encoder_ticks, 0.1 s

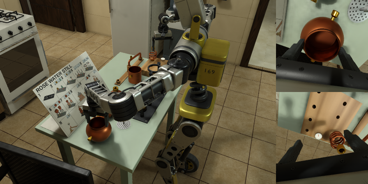R joints 90 94 -97 127 -94 84 -88, 300 -380 173, 0 0 -100, 85 52 0, 108. L joints 90 70 -111 108 -97 70 -44, 393 344 97, 0 0 -100, -99 -13 0, 87. Torso joints 458. Base. Camera -114 1033 945, 30 -72 -62, -92 -39 0
3076,3120,945,3495,978,3009,1044,108,3075,2848,786,3272,950,2847,1543,87,458,0,0,2048

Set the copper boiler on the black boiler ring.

3076,3122,944,3495,977,3008,1043,108,3097,2858,802,3296,961,2880,1552,77,458,0,0,2048
